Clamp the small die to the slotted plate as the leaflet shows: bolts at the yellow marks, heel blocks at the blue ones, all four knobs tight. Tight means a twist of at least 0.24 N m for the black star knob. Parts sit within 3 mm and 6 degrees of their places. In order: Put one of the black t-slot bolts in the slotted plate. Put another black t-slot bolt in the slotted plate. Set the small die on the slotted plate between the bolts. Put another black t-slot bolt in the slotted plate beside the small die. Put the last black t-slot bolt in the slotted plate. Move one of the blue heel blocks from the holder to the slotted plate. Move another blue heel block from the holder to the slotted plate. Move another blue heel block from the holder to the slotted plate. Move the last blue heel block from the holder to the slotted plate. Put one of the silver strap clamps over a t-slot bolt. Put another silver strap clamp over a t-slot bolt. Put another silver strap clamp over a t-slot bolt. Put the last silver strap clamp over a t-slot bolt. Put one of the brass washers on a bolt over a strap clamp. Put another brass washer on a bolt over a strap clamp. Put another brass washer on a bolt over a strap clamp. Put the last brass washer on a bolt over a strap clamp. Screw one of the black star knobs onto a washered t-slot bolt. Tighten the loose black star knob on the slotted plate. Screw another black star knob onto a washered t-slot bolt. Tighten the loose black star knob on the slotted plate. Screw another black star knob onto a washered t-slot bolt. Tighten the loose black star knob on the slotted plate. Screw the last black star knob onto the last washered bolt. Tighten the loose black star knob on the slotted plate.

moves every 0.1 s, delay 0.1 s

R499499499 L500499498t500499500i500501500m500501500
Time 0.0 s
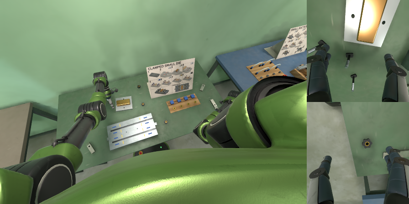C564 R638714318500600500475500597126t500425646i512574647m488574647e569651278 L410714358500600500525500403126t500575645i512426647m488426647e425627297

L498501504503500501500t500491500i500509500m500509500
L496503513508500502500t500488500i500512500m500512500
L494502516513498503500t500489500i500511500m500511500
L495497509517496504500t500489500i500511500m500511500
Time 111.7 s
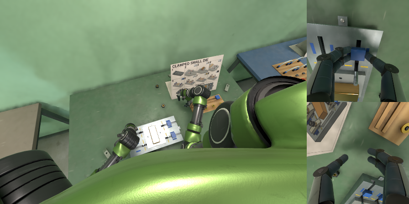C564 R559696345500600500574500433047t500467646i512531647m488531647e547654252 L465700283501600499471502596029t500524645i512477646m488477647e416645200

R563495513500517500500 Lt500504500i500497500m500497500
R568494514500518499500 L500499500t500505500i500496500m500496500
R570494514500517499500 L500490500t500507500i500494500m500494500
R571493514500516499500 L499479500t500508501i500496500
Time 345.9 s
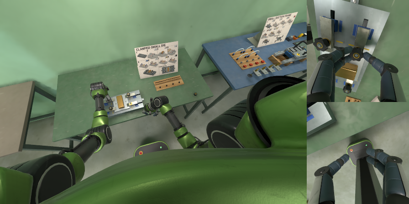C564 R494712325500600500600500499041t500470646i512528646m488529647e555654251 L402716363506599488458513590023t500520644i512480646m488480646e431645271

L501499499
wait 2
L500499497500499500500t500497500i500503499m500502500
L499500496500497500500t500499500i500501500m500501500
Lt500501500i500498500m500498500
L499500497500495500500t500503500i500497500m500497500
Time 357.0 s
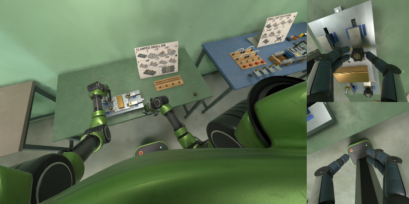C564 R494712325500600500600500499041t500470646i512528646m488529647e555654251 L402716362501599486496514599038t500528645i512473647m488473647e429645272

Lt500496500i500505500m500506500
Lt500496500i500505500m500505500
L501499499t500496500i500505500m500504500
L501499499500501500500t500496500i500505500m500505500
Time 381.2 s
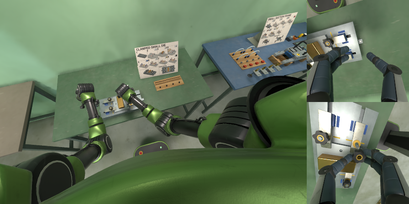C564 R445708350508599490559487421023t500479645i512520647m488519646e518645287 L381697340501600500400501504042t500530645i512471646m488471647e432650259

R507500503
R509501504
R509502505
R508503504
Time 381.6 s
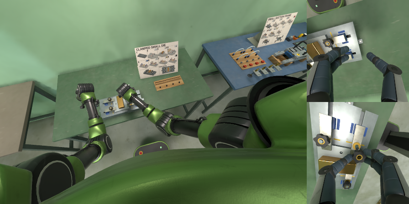C564 R447708352508599490559487421023t500479645i512520647m488519646e519645287 L381697340501600500400501504042t500530645i512471646m488471647e432650259

R507504503500500499500
R504504500
R502504500
R501505499
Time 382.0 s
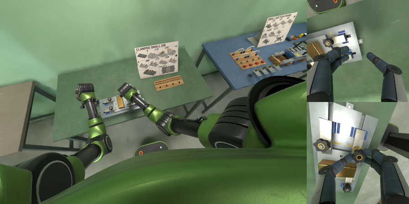C564 R449710353509599490559486421023t500479645i512520647m488519646e519645287 L381697340501600500400501504042t500530645i512471646m488471647e432650259

R501507499
R502508499
R501509499
R501509499
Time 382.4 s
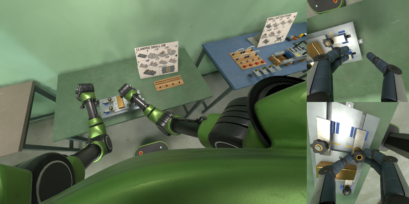C564 R449712353509599490559486421023t500479645i512520647m488519646e519645287 L381697340501600500400501504042t500530645i512471646m488471647e432650259

R501509499
hold
hold
hold
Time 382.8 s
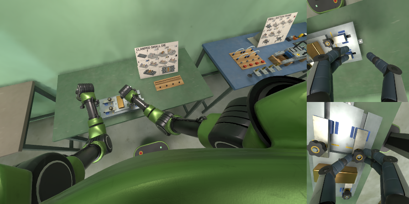C564 R449715353509599490559486421023t500479645i512520647m488519646e519645287 L381697340501600500400501504042t500530645i512471646m488471647e432650259

hold
R502499500500513501500
R502499500500528501500
R503499500499546501500
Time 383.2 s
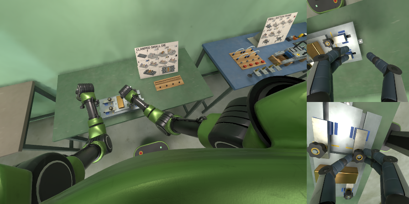C564 R449715353508599489553486416023t500479645i512521647m488519647e519645287 L381697340501600500400501504042t500530645i512471646m488471647e432650259

R503499500500558500500
R504499500500566500500
R504499500501569499500t500507498i500494498m500495498
R504499499501569499500t500508497m500494498
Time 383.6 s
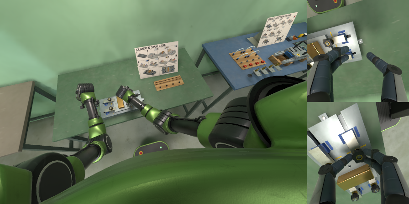C564 R450715353498599486486486402023t500479645i512520647m488519647e515643289 L381697340501600500400501504042t500530645i512471646m488471647e432650259

R503499499501569499500i500493498
R503499498500569500500
R503499498500569500500
R503498498500569500500
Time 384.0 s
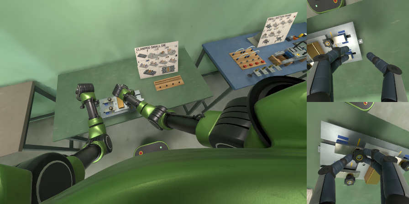C564 R450715353488599493417486445023t500480645i512520647m488519646e509638293 L381697340501600500400501504042t500530645i512471646m488471647e432650259

R503498497500569499500
R502498497500569499500
R501499496499569500500
R501499497500569500500
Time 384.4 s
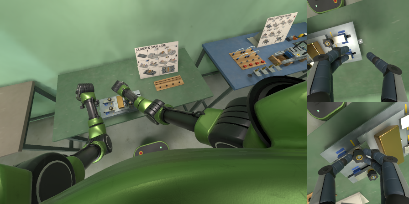C564 R450715352487599504404486525023t500480645i512520647m488519646e504633299 L381697340501600500400501504042t500530645i512471646m488471647e432650259

R501498497500569500500
R500498497500569500500
R500499498499569501500
R499499498500569501500
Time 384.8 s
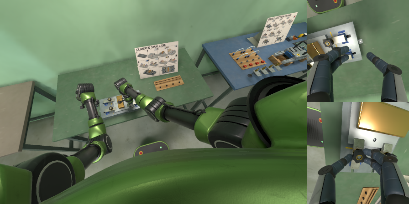C564 R450715351495599513455486588023t500480645i512520647m488519646e505631302 L381697340501600500400501504042t500530645i512471646m488471647e432650259

R499499499500569501500
R499499499500569501500
R499499499500570501500
R499499500500570501500
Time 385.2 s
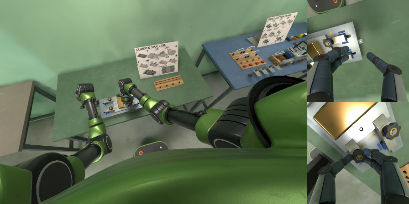C564 R449715351506599513537486592023t500480645i512520647m488519646e510636300 L381697340501600500400501504042t500530645i512471646m488471647e432650259

R500499501500569501500
R500499501500569501500
R500499501501569500500
R500499501501569500500
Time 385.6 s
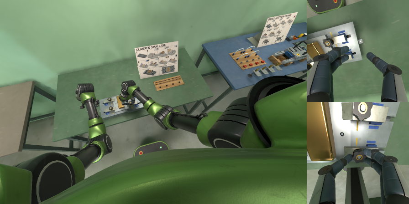C564 R449715352514599504593486533023t500480645i512520647m488519646e517641295 L381697340501600500400501504042t500530645i512471646m488471647e432650259

R501499502501567500500
R501499502501558501500
R501499501502546501500
R501499500502528500500
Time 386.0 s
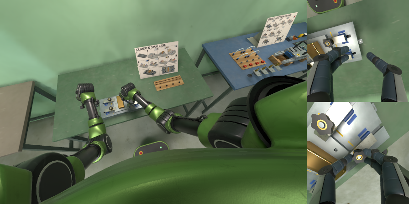C564 R449715352512599493590486458023t500480645i512520647m488519646e519644290 L381697340501600500400501504042t500530645i512471646m488471647e432650259

R501499500501514500500
hold
hold
hold
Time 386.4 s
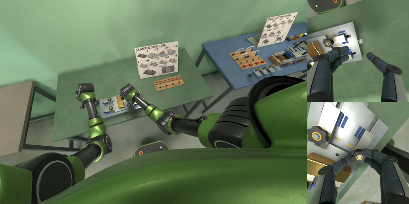C564 R449715353511599492581486442023t500480645i512520647m488519646e520645288 L381697340501600500400501504042t500530645i512471646m488471647e432650259

R501499498500498500500t500506499i500495499m500495499
R501499497500497500500t500502500i500498500m500498500
R501499497500497500500t500499500i500501500m500501500
R501499498500495500500t500498500i500502500m500502500
R501499498500485500500t500497500i500503500m500504500
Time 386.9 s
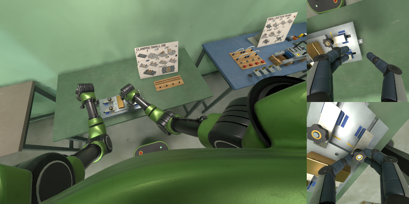C564 R449715352511599492582486445024t500479645i512521647m488520647e520645288 L381697340501600500400501504042t500530645i512471646m488471647e432650259

R502499498500472500500t500496500i500504500m500505500
R502499497500456500500t500495500i500505500m500506500
R502499497500443500500
R502499497500435501500
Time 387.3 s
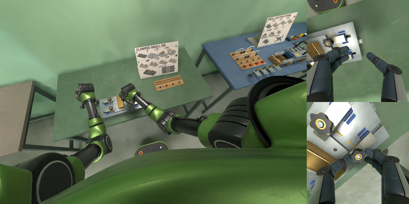C564 R449715352514599496595486471033t500475645i512525647m488524647e520645289 L381697340501600500400501504042t500530645i512471646m488471647e432650259

R502499498500432501500
R503499498499431501500
R503498499499431500500
R503499499499432500500
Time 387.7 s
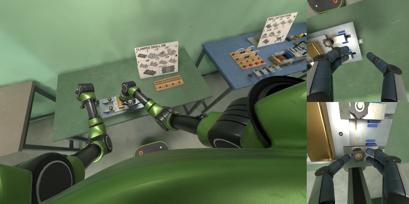C564 R449715351512599507586486548038t500472645i512527647m488527647e517642294 L381697340501600500400501504042t500530645i512471646m488471647e432650259

R503499499499432500500
R503499500499432500500
R504498500499432500500
R504499501499432500500
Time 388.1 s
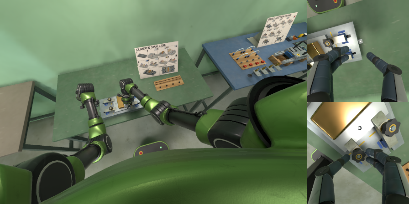C564 R450715351503599514522486597038t500472645i512527647m488527647e511636300 L381697340501600500400501504042t500530645i512471646m488471647e432650259

R503499501500432499500
R502499501500431499500
R502499501500431499500
R501498501500432500500
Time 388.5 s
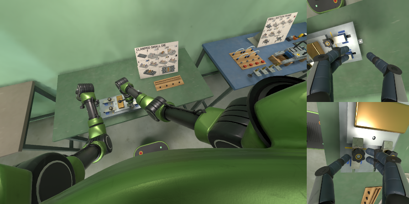C564 R451715352491599510434486574038t500472645i512527647m488527647e504631303 L381697340501600500400501504042t500530645i512471646m488471647e432650259

R501499501500432500500
R501499501500432500500
R500499500501431499500
R499499501501431500500
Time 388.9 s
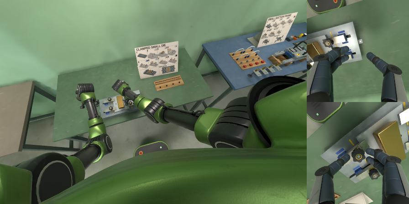C564 R450715353486599499401486501038t500472645i512527647m488527647e504633298 L381697340501600500400501504042t500530645i512471646m488471647e432650259

R499499500501432500500
R499499500500432500500
R499499499501432500500
R499499499501431500500
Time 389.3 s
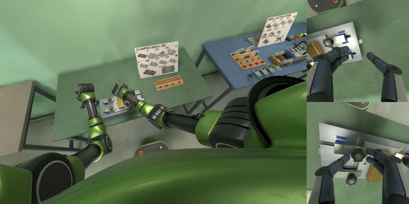C564 R450715353490599490426486435038t500472645i512527647m488527647e508638294 L381697340501600500400501504042t500530645i512471646m488471647e432650259

R500499498501433500500
R500499499501442501500
R501500499501455501500t500504500i500495500m500495500
R501500499500473501500t500505500i500494500
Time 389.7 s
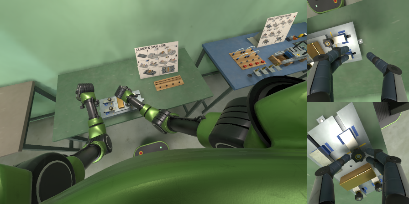C564 R449715353500599486496486401038t500472645i512527647m488527647e514643289 L381697340501600500400501504042t500530645i512471646m488471647e432650259

Rm500495500
R501499499500498501500t500505500i500494500m500494500
R501499499t500505500i500494500m500495500
R501499499500502500500t500505500i500494500m500495500
